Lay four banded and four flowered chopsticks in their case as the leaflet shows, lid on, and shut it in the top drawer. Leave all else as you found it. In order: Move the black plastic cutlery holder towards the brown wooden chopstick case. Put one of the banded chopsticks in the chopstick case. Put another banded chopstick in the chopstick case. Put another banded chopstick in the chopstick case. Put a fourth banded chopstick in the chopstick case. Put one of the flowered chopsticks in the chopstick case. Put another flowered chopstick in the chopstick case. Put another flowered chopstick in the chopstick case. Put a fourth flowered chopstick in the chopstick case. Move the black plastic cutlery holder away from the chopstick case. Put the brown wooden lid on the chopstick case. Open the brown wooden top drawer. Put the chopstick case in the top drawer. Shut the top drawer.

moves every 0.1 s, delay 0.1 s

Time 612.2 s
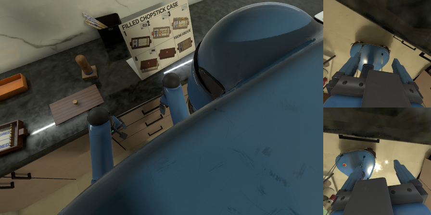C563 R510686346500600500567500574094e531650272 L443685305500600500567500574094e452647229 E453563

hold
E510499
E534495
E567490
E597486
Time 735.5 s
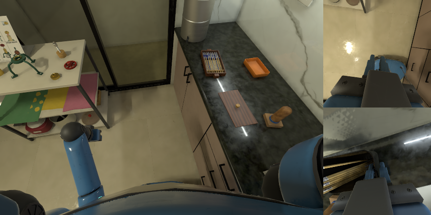C557 R724672288526596509510506401025e631606268 L419681320498596526599499511017e448652235 E494557

R499498499
R497487498
R493475499
R488466504500498500500
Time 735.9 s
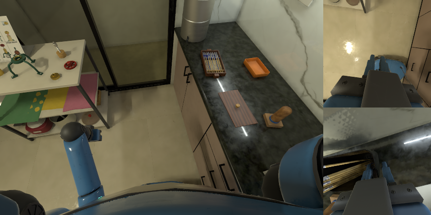C557 R723670288526596509510507401030e630608267 L419681320498596526599499511017e448652235 E494557

R484463512500497500500
R479468529501494500500
R475476546501491499500
R472481554501489499500
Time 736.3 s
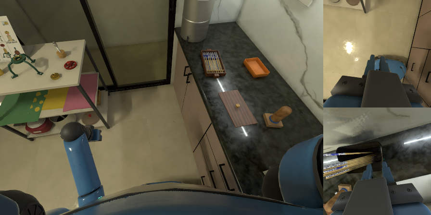C557 R716655294526596511515507401030e625615270 L419681321498596526599499511017e448652236 E494557

R471483554501489499500
R468486552501489499500
R465487551501488499500
R462489549501488499500
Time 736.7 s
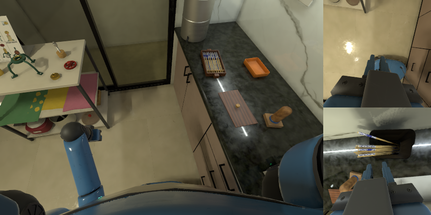C557 R703647318526595517531508405030e618619279 L419681320498597526599499511017e448652235 E494557

R459490547501488499500
R457492545501488499500
R455493543502488498500
R452493540502488498500
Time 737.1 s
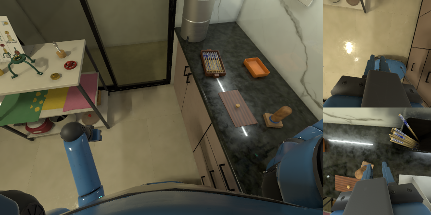C557 R685643339524594522548508413030e610623288 L419681320498596526599499511017e448652235 E494557

R450494537502488499500
R448495534501488499500
R446496532502488498500
R445497529503488498500
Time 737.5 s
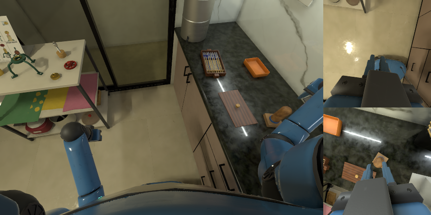C557 R662640356523593529564508424030e599628293 L419681320498596526599499511017e448652235 E494557

R443498526503487498500
R442499522503487497500
R441500519503487497500
R440501515503487497500
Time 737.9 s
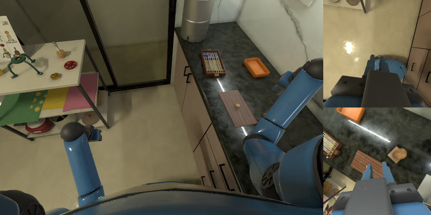C557 R637639367520591537578508438030e586635295 L419681320498597526599499511017e448652235 E494557

R438502511503487497500
R438503507503486498500
R438505504502486499500
R438506499501486499500
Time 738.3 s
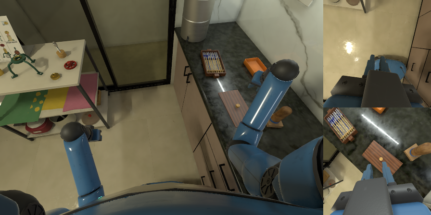C557 R609640372516588545589506455030e573641292 L419682320498597526599499511017e448652235 E494557

R438507495501486498500
R438509491501486498500
R439511487500486499500
R441513482499485499500
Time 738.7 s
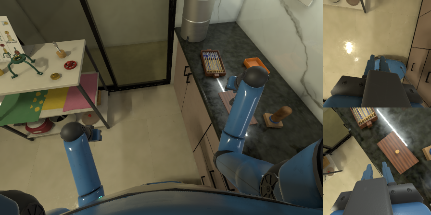C557 R581643370509586549597504476030e561646284 L419681320498597526599499511017e448652235 E494557

R444516478499485499500
R447520475499485499500
R452521474499486499500
R463518478499489499500
